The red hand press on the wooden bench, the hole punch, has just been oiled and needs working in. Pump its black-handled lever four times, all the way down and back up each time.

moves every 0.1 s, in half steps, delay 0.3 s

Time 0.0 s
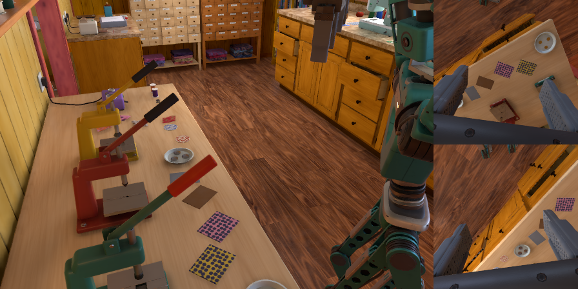C530 R572546473500600500460500408094e626519515 L546546411500600500460500408094e592526366

hold
L498506498504500503500
L497512493511500508500e492526462
L494520487520498514500e492544440
L493528483526496517500
L491532482527496519500
L489532484529498521500
L486532485529498521500
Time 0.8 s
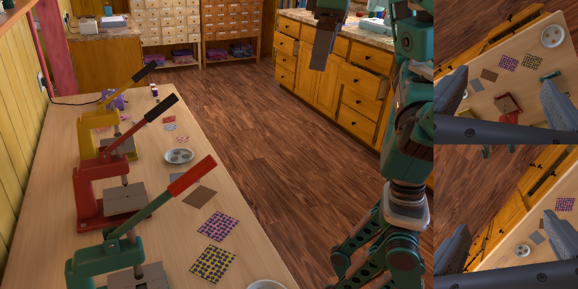C530 R572546473500600500460500408094e626519515 L545549409492599510461507408094e591531359

L484532487529496519500
L484532489527494519500
L482532489527494521500
L479530490525494520500
L479528492522494516500
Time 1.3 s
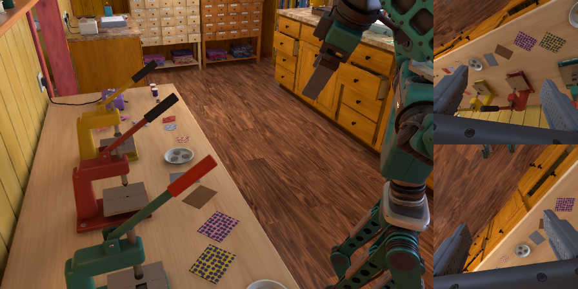C530 R572546473500600500460500408094e626519515 L541558405473589536461524411094e591552341

L480526499518494513500
L474524508517494517500e378628548
L466528510521492520500e389622568
L451534514523486518500e438610554
L438538520521480518500e478586537
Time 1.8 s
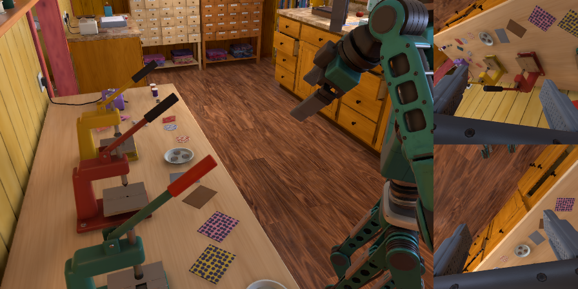C530 R572546473500600500460500408094e626519515 L536566404456573552461536415094e576584335

L429534535514476515500
L421528547507476509500
L427520550499478506500
L442512545496482501500e491454494
L451508538494484499500e474460512
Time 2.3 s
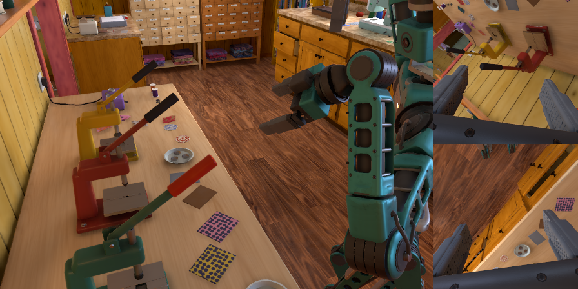C530 R572546473500600500460500408094e626519515 L519575411436555554468545416094e559610348

L449506540492484497500e451472538
L443504547491482492500e427484571
L440502555487482492500
L437502562484480489500e429464596
L436500566480478486500e442438590
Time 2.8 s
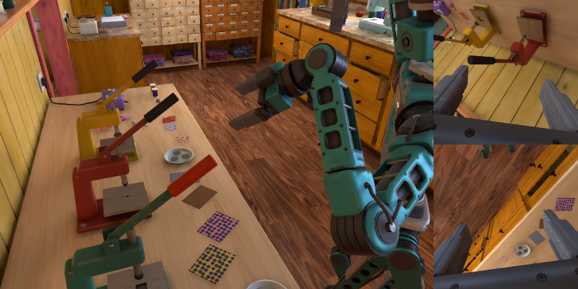C530 R572546473500600500460500408094e626519515 L503578423429558539483540410094e554601351

Re498500500 L436496566478476486500e457424586
L438494565480476486500e470416584
L440492565480478484500e478418592
L443492561480480484500e490416596
L448492556480480484500e502420598
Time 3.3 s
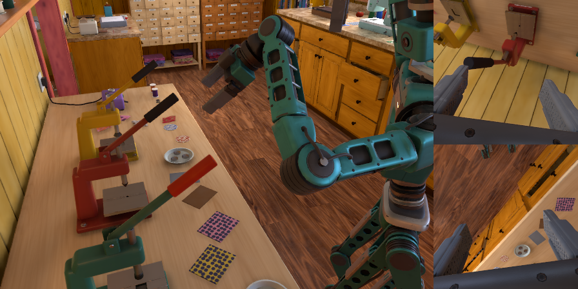C530 R572546473500600500460500408094e626519515 L485578440431571513507524403094e535589376

L453490549482482485500e509436605
L463492540488486488500e512458595
L473496530491490492500
L485498514495494495500
hold
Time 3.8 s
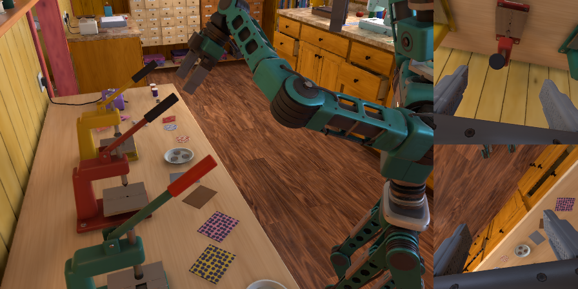C530 R572546473500600500460500408094e626519515 L471575456442581487527504404094e533567404

hold
L498502500
hold
L494512499500500500464
L481536493
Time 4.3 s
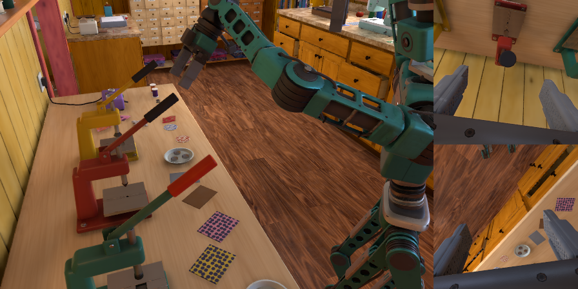C530 R572546473500600500460500408094e626519515 L469575459445582482531500405094e535564415

L466558488
L456570484500502500500
L458570485
L466558488
L473540491500500500460
